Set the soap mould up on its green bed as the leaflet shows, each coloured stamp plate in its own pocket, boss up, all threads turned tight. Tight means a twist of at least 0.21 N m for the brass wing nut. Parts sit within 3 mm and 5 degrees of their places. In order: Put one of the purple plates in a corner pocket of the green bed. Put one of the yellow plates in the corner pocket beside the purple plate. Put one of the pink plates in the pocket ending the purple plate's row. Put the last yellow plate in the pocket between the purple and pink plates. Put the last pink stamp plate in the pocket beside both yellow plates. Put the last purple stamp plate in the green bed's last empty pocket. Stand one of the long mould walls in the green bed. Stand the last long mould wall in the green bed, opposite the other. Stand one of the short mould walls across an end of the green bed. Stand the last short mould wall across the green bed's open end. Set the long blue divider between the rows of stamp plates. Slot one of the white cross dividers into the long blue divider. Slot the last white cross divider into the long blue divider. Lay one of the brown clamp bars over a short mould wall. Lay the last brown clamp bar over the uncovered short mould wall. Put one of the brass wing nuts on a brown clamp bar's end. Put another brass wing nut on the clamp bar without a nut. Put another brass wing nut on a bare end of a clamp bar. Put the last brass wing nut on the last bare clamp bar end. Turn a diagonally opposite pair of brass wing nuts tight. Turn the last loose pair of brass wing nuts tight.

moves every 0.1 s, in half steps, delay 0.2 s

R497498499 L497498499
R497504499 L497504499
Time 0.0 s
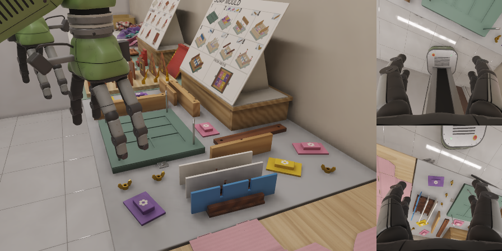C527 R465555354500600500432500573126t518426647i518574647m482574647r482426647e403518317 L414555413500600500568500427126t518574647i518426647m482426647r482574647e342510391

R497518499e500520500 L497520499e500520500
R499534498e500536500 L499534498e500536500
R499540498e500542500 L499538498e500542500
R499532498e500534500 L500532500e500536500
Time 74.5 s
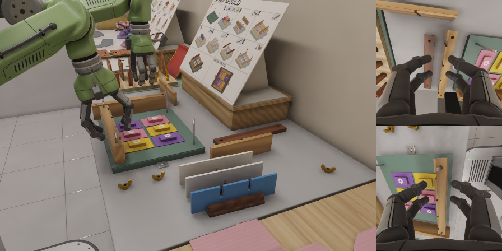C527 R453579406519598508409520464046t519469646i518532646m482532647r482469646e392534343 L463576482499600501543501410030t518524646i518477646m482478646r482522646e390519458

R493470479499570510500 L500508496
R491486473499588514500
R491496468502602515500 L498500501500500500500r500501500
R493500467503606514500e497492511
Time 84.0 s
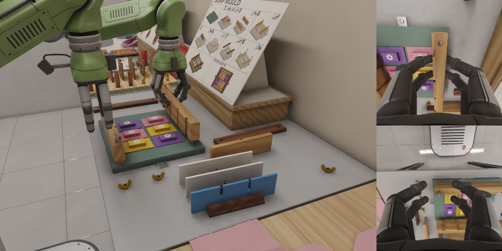C527 R449568392500600501462499593047t519469646i518532646m482532647r482468646e390529348 L486582452500600500593500537018t518517646i518483646m482483646r482517646e409525452

L497510499
L498504501
L498500501
hold
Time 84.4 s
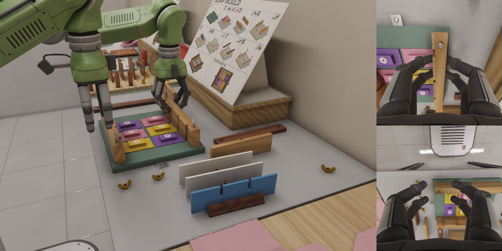C527 R449568392500600501462499593047t519468646i518532646m482532647r482468646e390529348 L486586452500600499593500537018t518517646i518483646m482483646r482517646e409526452

hold
hold
R508498507t500505500i500495500m500494500r500505500 Lt500487495i500520492m500520492r500479492
R521498513t500511500i500489500m500489500r500511500 L497502499t500501500i500501500m500501500r500499500
R546498524t500511500i500488500m500488500r500511500e543496531 Li500499500m500499500r500501500e500504500
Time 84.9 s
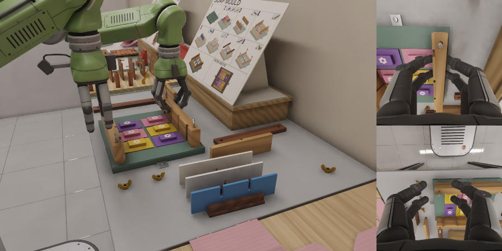C527 R449568392500600501462499593047t519469646i518532646m482532647r482468646e390529348 L486586452500600499593500537018t518517646i518483646m482483646r482517646e409526452

R567500533t500503499i500494499m500494499r500505499e559488543 L498502501t500501500i500499500m500499500r500501500e500506500
R591498538499500498500t500512496i500482494m500481494r500518494 L498500501t500501500i500498500m500498500r500501500
R604498538t500500501i500499500m500499500r500500501 L500496500t500502500i500498500m500498500r500502500
R615496532t500508498i500489497m500489497r500510497 L500488500t500509500i500491500m500491500r500509500
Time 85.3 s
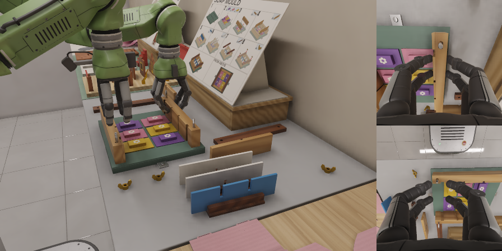C527 R461568397499600500462499593026t519479646i518521646m482520646r482479646e399528355 L486586452500600499593500537023t519519646i518480646m482481646r482520647e409527452

R616496522t500496502i500506503m500507503r500494503 L498478501t500512500i500489500m500488500r500512499
R617496512 L495464503m500490500
R617498500 L490456510r500505500
R619496490501498497500 L478466526
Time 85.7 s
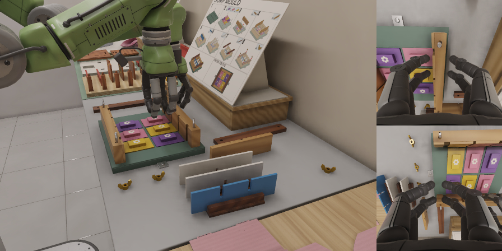C527 R485568404499600500462500593015t519483645i518515645m482514645r482485645e418527367 L486583452501600499593500537042t519529646i518471646m482471647r482529646e409527452

R615498483 L468482548
R600510478 L459494574501500502500
R581524477500500496500 L454500593
R556540482 L455504606
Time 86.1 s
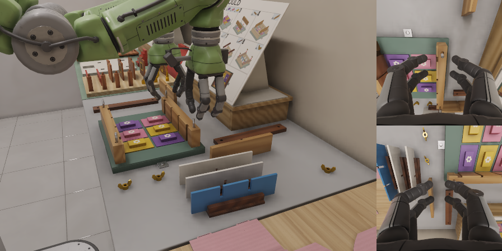C527 R507568403498600500461500592022t519481646i518519646m482519647r482481647e439523374 L482578458501600499593499537047t519532646i518468646m482468647r482532647e405526454

R532550487 L463504613
R512544493 L475502618
R502528496 L485504619
R499514498 L498504618503498501500
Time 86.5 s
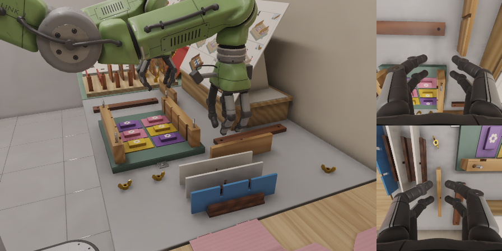C527 R521577399499600499461500592022t519480646i518519647m482519647r482481647e449522374 L473578482501600499593500536047t519532646i518468646m482468647r482532647e399527460

L508502615
L514502602
L518502584
L515502556
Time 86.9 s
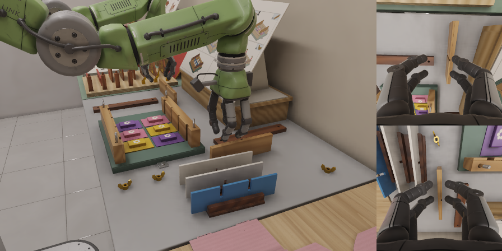C527 R521580399500600500461500592022t519480646i518519647m482519647r482481647e448524374 L473579507500600499593500537047t519532646i518468646m482468647r482532647e404524469

L509500532
L502498512
L501498502
hold
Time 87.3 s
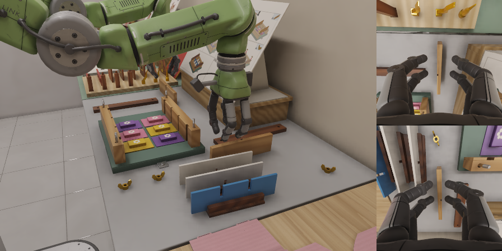C527 R521580399500600500461501592022t519480646i518519647m482519647r482481647e448524374 L475580518500600499593500537048t518532646i518468646m482468647r482532647e410521477

hold
hold
hold
hold
R497512499
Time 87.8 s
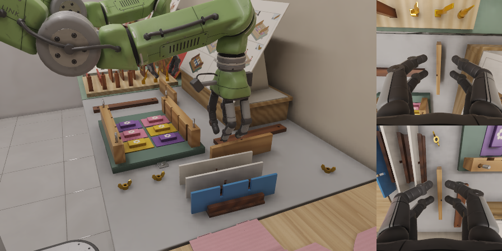C527 R521580399500600500461500592022t519480646i518519647m482519647r482481647e448524374 L475580518500600500593500537048t519532646i518468646m482468647r482532647e410521477

R497528499501500502500
R497540499
R499542498
R497534499
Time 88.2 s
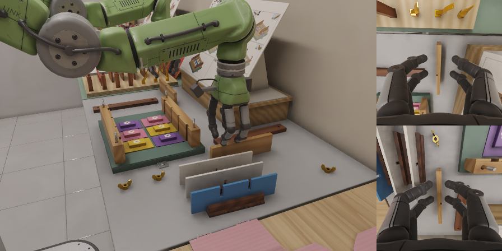C527 R521584399499600500461500592022t519480646i518519647m482519647r482481647e448525374 L475580518500600500593500537048t519532646i518468646m482468647r482532647e410521477

R497520499
R499508498
hold
hold
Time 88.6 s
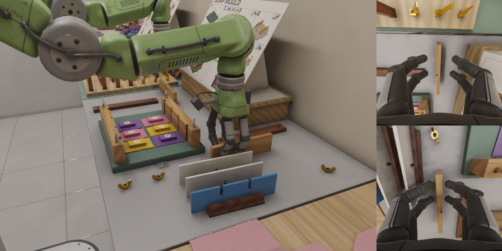C527 R521590399499600500461500592022t519480646i518519647m482519647r482481647e448526374 L476580518500600500593500537048t519532646i518468646m482468647r482532647e410521477

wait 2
Rt500505500i500495500m500495500r500505500
hold
Rt500505500i500495500m500495500r500505500
Rt500505500i500495500m500494500r500505500
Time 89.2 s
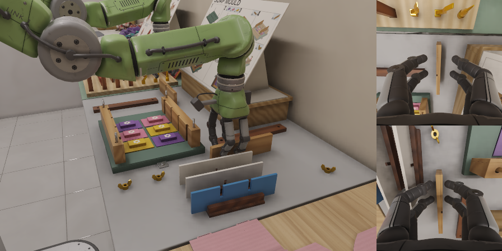C527 R521591399499600500461500592018t519483646i518517647m482517647r482483647e448526374 L475580518500600500593500537048t519532646i518468646m482468647r482532647e410521477

Rt500505500i500495500m500495500r500505500
Rt500505500i500495500m500494500r500505500
Rt500504498i500493497m500492497r500507497
R497500499t500515493i500478489m500477488r500521489
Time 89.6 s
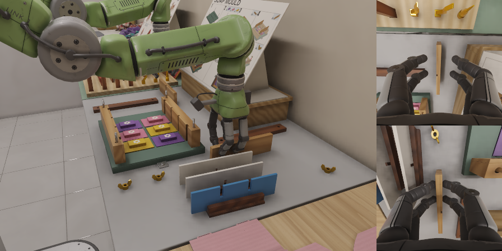C527 R521591399499600500461500592009t519487647i518513647m482513647r482487647e448526374 L475580518500600500593500537048t518532646i518468646m482468647r482532647e410521477

Rt500524486i500466478m500465477r500533479
Rt500527484i500463475m500462474r500537475
R499492498m500463475r500536476 L497498499
R497484499i500464477
